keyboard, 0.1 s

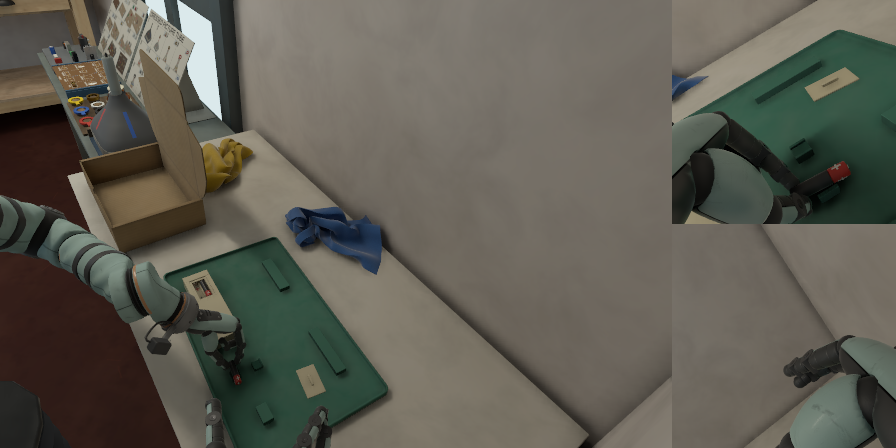R -35 388 182, 6 15 99, 100 1 -6, 81, tips 13 -10 103, 18 89 104, 3 90 105. L -133 656 398, 18 94 -29, -84 0 -53, 0, tips 13 -31 104, 13 -50 105, 5 -37 59. Base. Camera 678, 5 64 76, 100 -7 0

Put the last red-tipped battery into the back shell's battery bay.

L> middle 0 0 -1
